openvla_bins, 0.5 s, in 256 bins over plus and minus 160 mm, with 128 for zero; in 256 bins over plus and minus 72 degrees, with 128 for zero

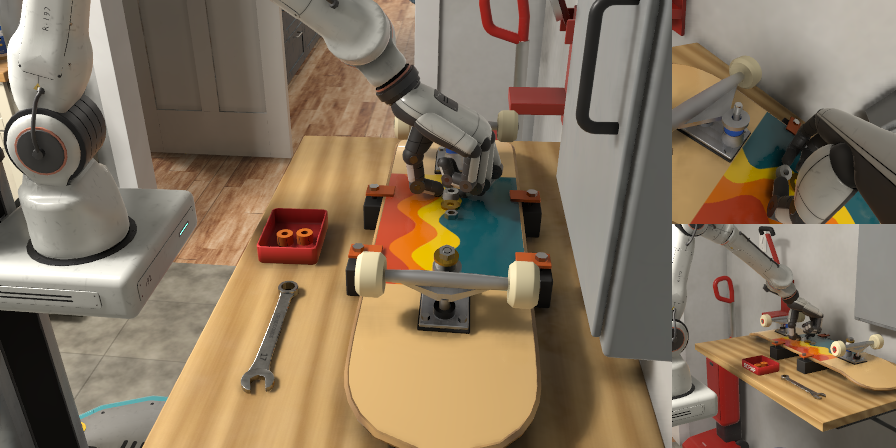R 177 -39 1094, 4 86 50, 98 5 -16, 9, tips 25 44 155, 25 87 157, 9 62 105, -14 57 94, -30 55 85. Base. Camera 573, -4 -87 -50

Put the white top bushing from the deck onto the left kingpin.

127 118 122 128 128 128 6 128 130 127 128 126 127 128 127 123 129 128 125 128 128 126 128 128 128
